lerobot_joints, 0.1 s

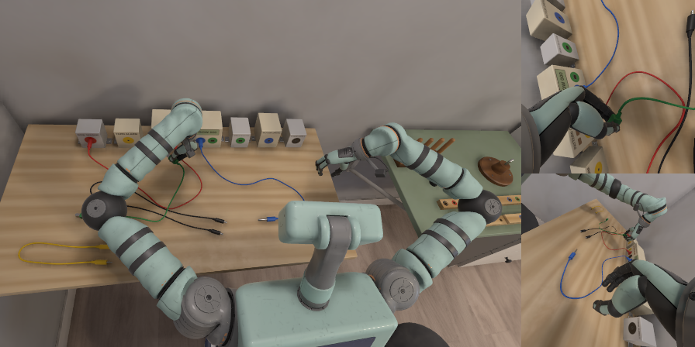R joints 144 90 -96 115 -65 71 134, 492 -161 962, 0 1 -100, 24 97 1, 26, tips 13 20 104, 18 59 105, 4 59 105. L joints 104 72 -52 94 135 -133 34, 591 288 907, -14 59 -80, -52 64 56, 7, tips 11 -28 104, 15 -48 106, 4 -48 106. Torso joints 67. Base. Camera 47 251 1653, 53 -24 -81, -15 -97 19
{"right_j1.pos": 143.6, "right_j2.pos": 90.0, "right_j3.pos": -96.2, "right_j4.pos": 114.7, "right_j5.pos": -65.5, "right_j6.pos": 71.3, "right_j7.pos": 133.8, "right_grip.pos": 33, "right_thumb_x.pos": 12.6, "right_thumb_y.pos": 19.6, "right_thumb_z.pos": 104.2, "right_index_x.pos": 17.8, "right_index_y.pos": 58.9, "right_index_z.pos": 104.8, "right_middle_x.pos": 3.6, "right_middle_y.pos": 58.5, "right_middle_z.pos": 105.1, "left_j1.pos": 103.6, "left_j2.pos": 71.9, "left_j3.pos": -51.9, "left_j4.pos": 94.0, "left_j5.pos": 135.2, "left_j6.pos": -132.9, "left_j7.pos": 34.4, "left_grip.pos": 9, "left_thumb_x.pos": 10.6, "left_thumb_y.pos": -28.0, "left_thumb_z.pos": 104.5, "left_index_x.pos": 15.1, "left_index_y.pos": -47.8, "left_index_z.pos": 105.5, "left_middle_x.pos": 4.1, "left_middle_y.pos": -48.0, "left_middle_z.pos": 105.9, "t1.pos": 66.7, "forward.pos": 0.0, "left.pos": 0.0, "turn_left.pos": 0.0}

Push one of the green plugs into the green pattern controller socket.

{"right_j1.pos": 143.8, "right_j2.pos": 89.8, "right_j3.pos": -96.2, "right_j4.pos": 114.9, "right_j5.pos": -65.6, "right_j6.pos": 71.3, "right_j7.pos": 134.2, "right_grip.pos": 33, "right_thumb_x.pos": 12.6, "right_thumb_y.pos": 19.2, "right_thumb_z.pos": 104.3, "right_index_x.pos": 17.6, "right_index_y.pos": 59.3, "right_index_z.pos": 104.9, "right_middle_x.pos": 3.6, "right_middle_y.pos": 58.5, "right_middle_z.pos": 105.1, "left_j1.pos": 103.4, "left_j2.pos": 72.2, "left_j3.pos": -51.7, "left_j4.pos": 94.3, "left_j5.pos": 135.2, "left_j6.pos": -132.8, "left_j7.pos": 34.2, "left_grip.pos": 0, "left_thumb_x.pos": 13.9, "left_thumb_y.pos": -51.9, "left_thumb_z.pos": 94.6, "left_index_x.pos": 16.3, "left_index_y.pos": -32.6, "left_index_z.pos": 98.9, "left_middle_x.pos": 4.3, "left_middle_y.pos": -38.2, "left_middle_z.pos": 101.1, "t1.pos": 66.7, "forward.pos": 12.8, "left.pos": -36.9, "turn_left.pos": -0.1}
